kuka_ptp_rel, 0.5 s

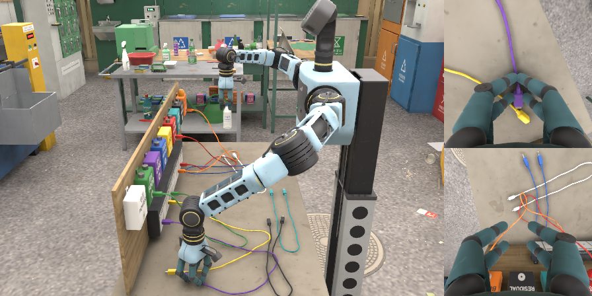R joints 97 79 -86 119 -84 98 130, 402 -326 1117, 2 0 -100, -1 100 0, 31, tips 19 -24 131, 19 23 131, -19 23 131, -19 -24 131. L joints 85 67 -120 71 -79 56 57, 461 497 867, 2 -1 -100, 57 82 0, 0, tips 18 5 132, 19 -8 132, -19 -13 130, -19 15 130. Torso joints 786. Base. Camera 333 1379 1657, 5 -91 -40, -100 -5 -1

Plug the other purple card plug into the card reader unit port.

R: PTP_REL {A1 0.02, A2 0.26, A3 0.02, A4 0.21, A5 0.02, A6 -0.02, A7 -0.05}
R: GRIP(31.2)
L: PTP_REL {A1 3.39, A2 2.68, A3 0.53, A4 3.48, A5 -2.10, A6 3.24, A7 1.36}
L: SET_thumb({thumb_x -0.2, thumb_y -12.8, thumb_z -17.4})
L: SET_index({index_x 0.0, index_y 14.6, index_z -31.5})
L: SET_middle({middle_x 0.0, middle_y 16.6, middle_z -27.1})
L: SET_ring({ring_x 0.0, ring_y -17.1, ring_z -27.6})
